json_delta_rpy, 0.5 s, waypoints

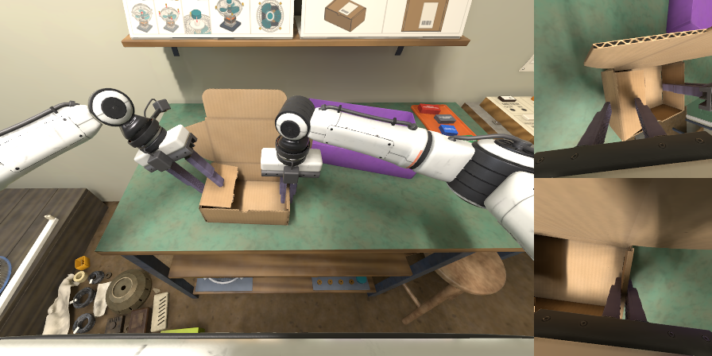R 460 -55 29, 0 -1 -100, -5 -100 1, 8. L 471 148 77, -1 -49 -87, -2 -87 49, 50. Base. Head 0 52. Camera 145 0 515, 62 0 -78, 0 -100 0

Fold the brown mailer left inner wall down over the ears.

{"right": {"position": {"x": 0.1, "y": 0.4, "z": 0.8}, "rotation": {"roll": 0.7, "pitch": -0.1, "yaw": 0.1}, "grip": 0.04}, "left": {"position": {"x": -0.6, "y": -8.0, "z": -26.9}, "rotation": {"roll": 15.1, "pitch": -0.1, "yaw": -1.3}}}
